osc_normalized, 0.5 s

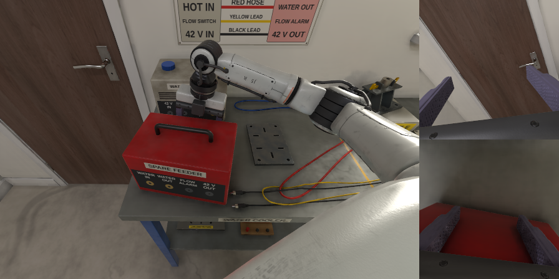R 541 -214 928, 7 12 -99, -64 -76 -14, 100. L 426 288 1395, 98 -13 -15, -17 -93 -32, 128. Base. Head -29 46. Camera 143 -41 1364, 61 -33 -72, -48 -87 0

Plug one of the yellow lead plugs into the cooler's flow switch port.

[0.081, -0.435, 0.266, -0.216, -0.054, -0.105, 0.46, 0.000, 0.000, 0.000, 0.000, 0.000, 0.000, -1.00, -0.002, 0.002, 0.001, 0.000, 0.000]
